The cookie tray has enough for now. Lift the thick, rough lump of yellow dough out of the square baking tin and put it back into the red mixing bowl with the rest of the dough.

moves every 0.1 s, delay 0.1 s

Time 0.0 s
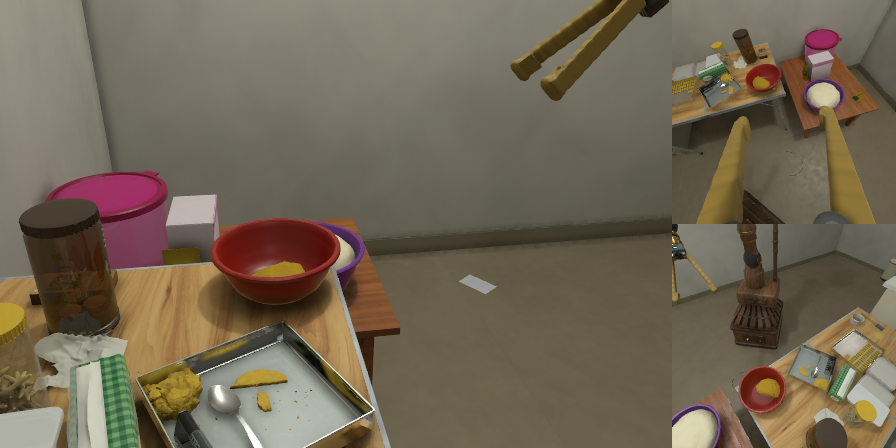C526 R583553493429570498500502600140

hold
R498500498
R494502495500499500494
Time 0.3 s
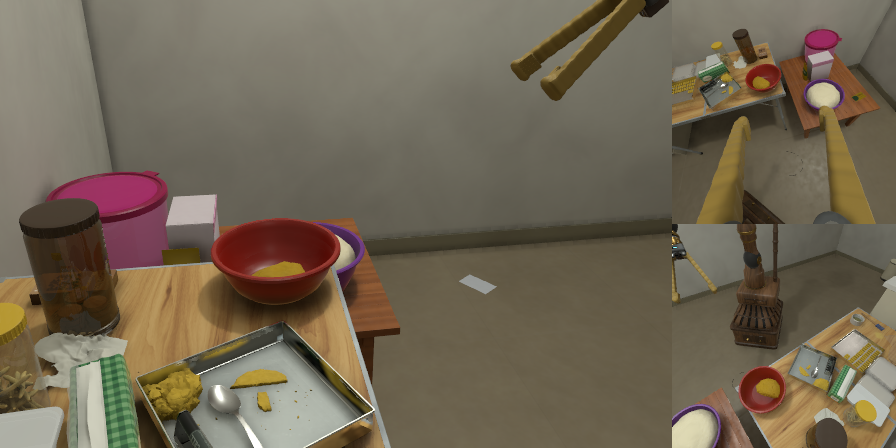C526 R583553493429570498500502600140

R487504489500498499500
R480507483501497498487
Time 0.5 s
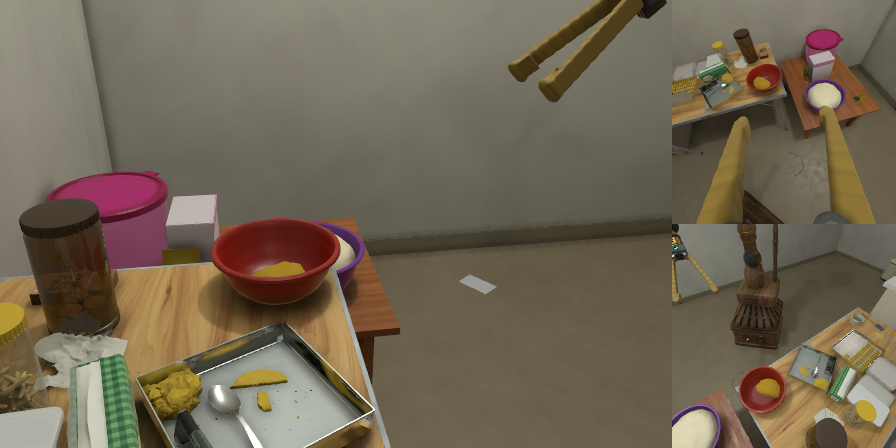C526 R581554491429571497499502600140

R473509477501496498500
R466511472501495498480
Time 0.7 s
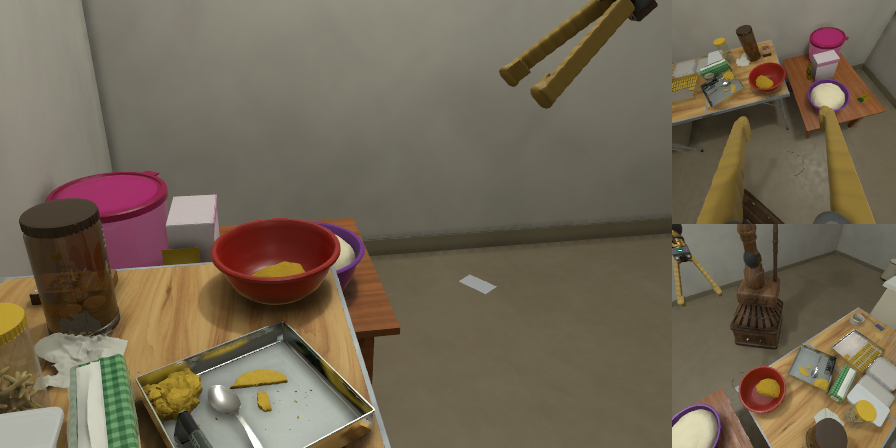C526 R576556487431572496496501600140

R462512469501494498500
R461512468501494498472
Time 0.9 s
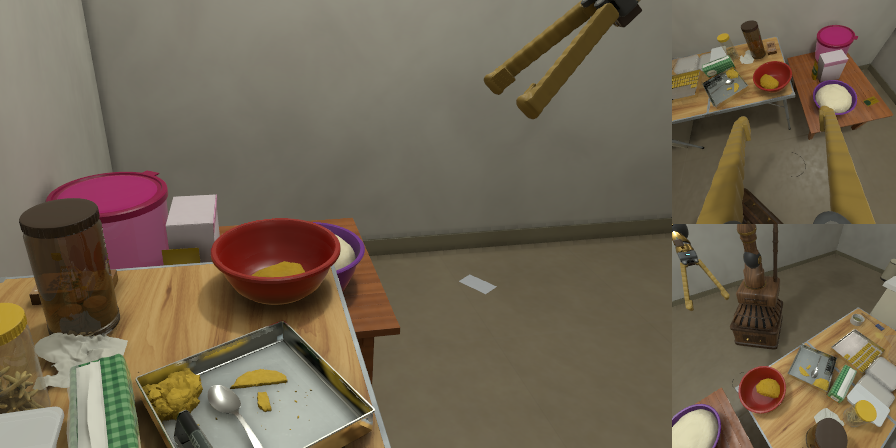C526 R566559479433574494491500600136

R461512468500494498500
R461512468500493498476
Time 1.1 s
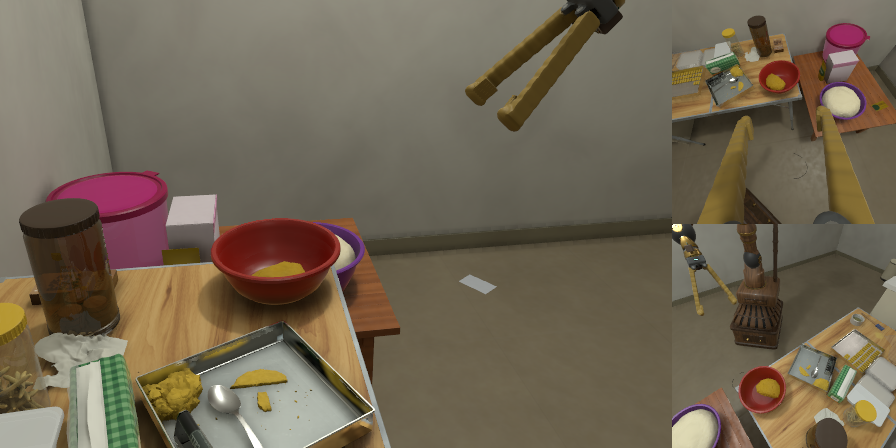C526 R557562472435576492487500599120

R461512467501493498500
R461512467501494498487
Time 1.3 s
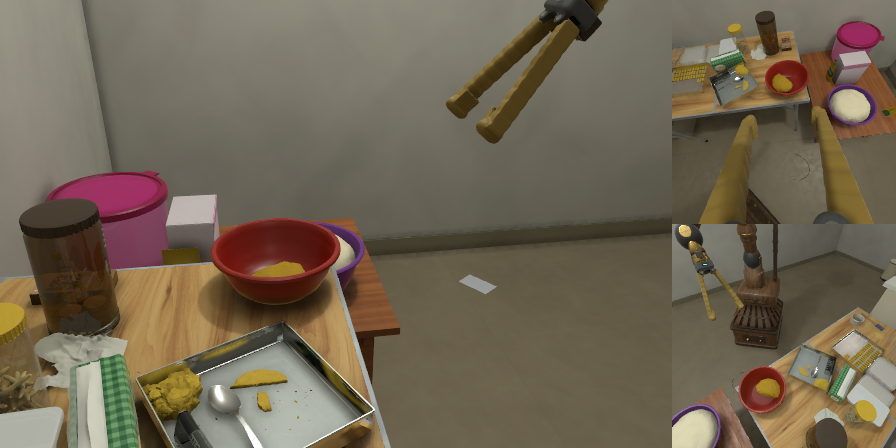C526 R549565465437577489482499598105

R461512468500494499500
R461512468500494499490
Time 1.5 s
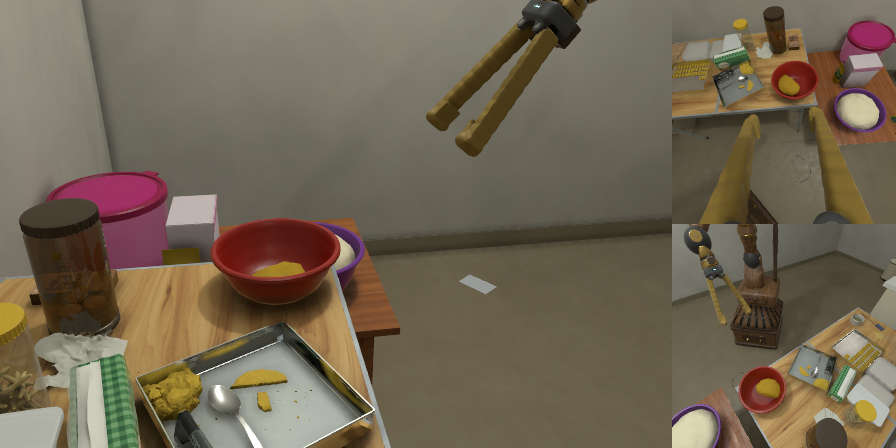C526 R540567458439578487478499598098

R461512469500494498500
R461512468500494498490
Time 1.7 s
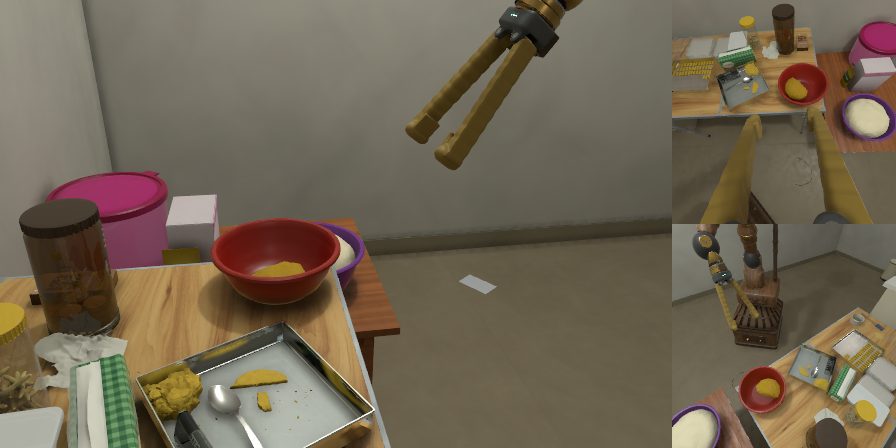C526 R533570453441579486475499597091

R461513468500494498500
R461512468501494498490
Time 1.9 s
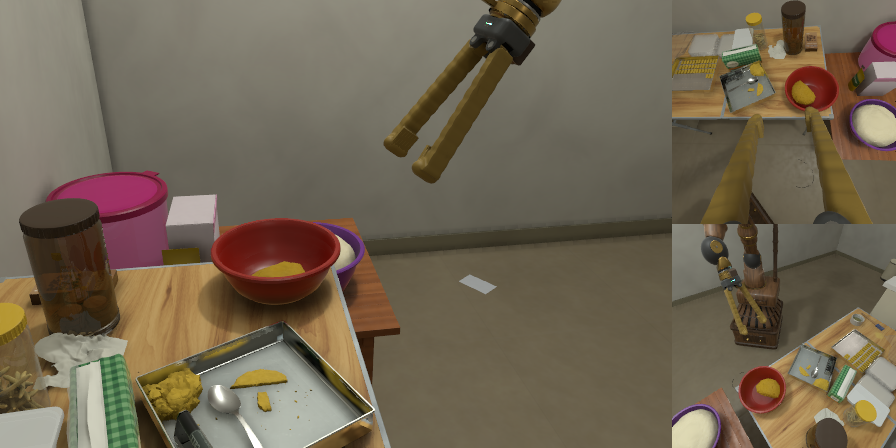C526 R525572446444581484471499596084

R461512468501493499500
R461512468500493499489
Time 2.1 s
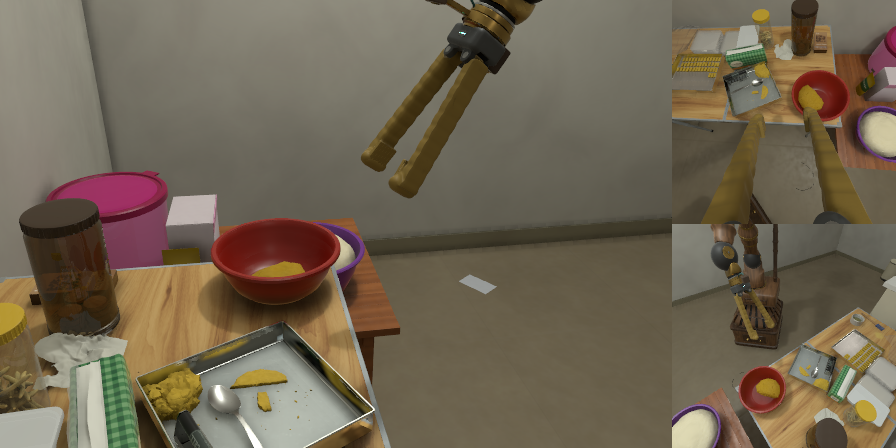C526 R514576437447583482465498594076

R461513468500494498500
R461512468500494498490
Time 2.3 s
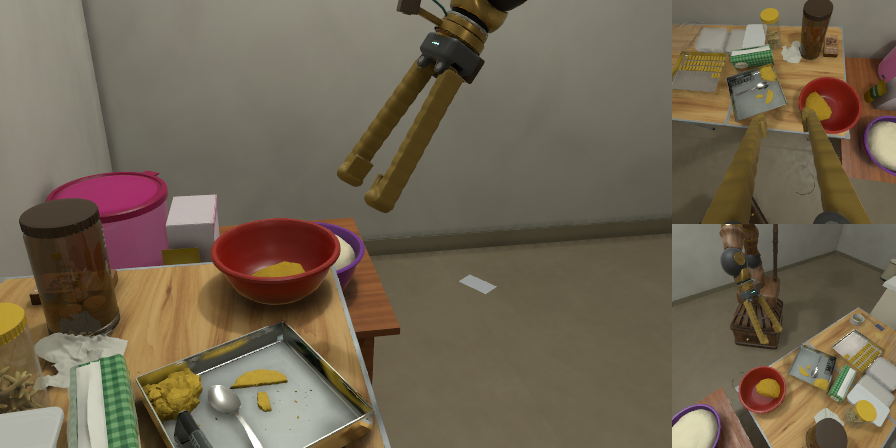C526 R506579430450584480461499592069

R461512468500494499500
R461512468501494499489
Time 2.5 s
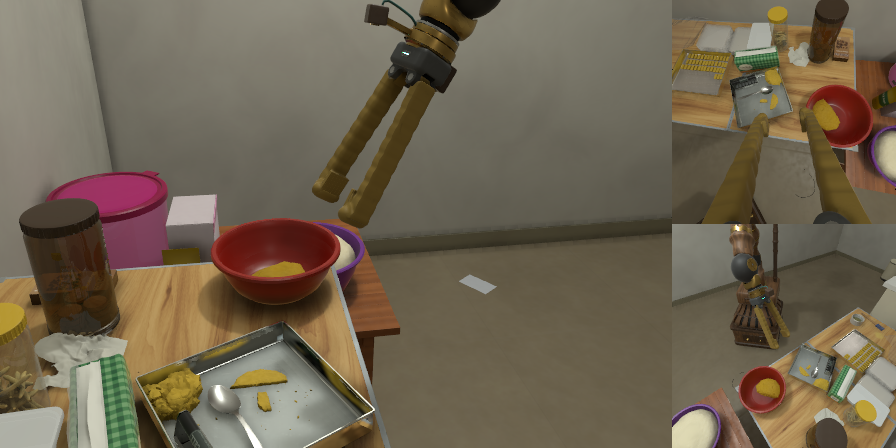C526 R497582423452585478456499590062

R461512468501494498500
R461512469500494498486
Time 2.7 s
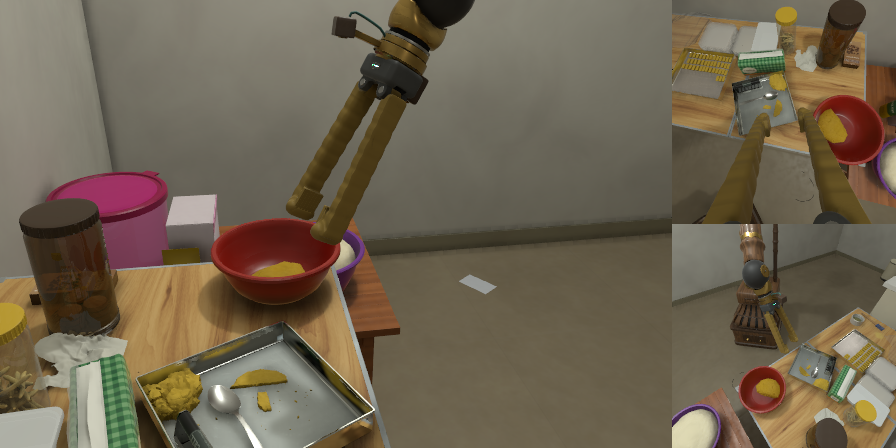C526 R488584416455586477452499588054

R463515470500493498500
R465517471501492498500
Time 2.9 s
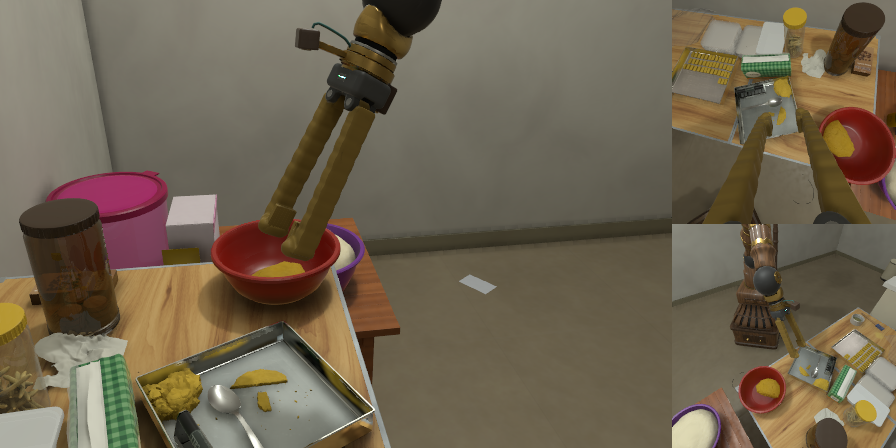C526 R480588409458587475448500585044

R467520475501494498500
R469522478
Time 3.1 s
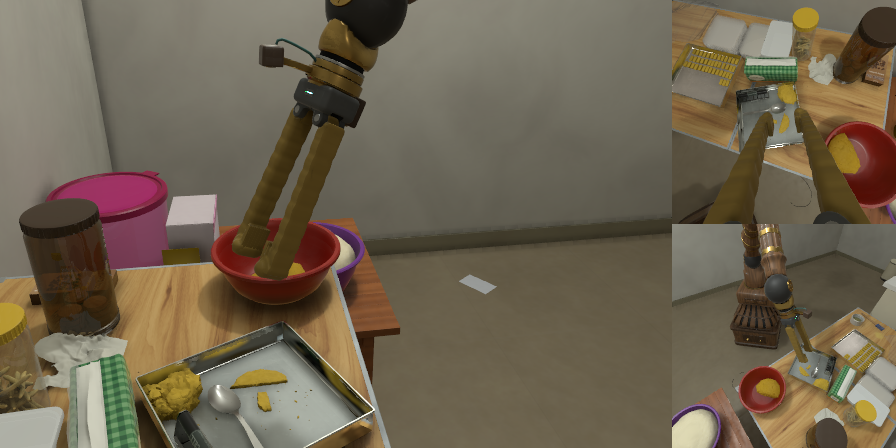C526 R473592403462589474444500583044

R471525480
R473528482
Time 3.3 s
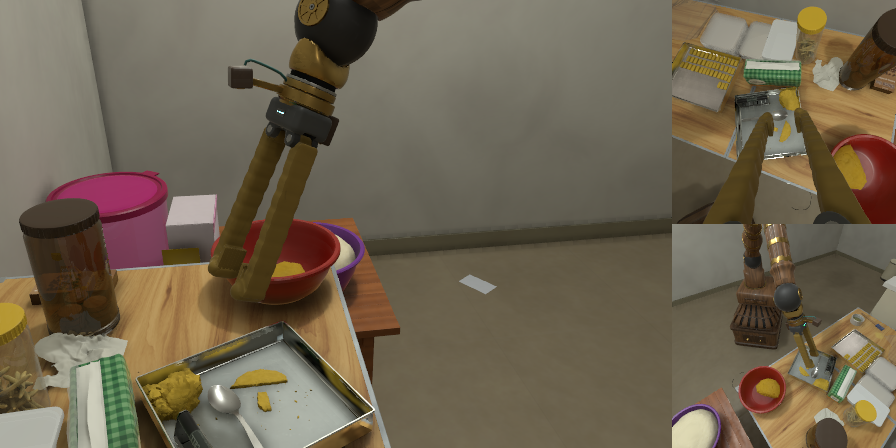C526 R466598399463589474443500582044

R475528485
R479527487
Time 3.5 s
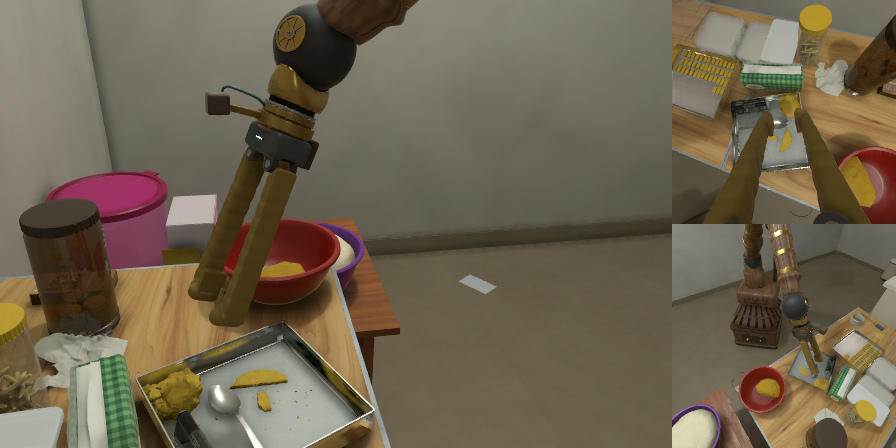C526 R462602396462589474443500582044

R485521492
R491515496
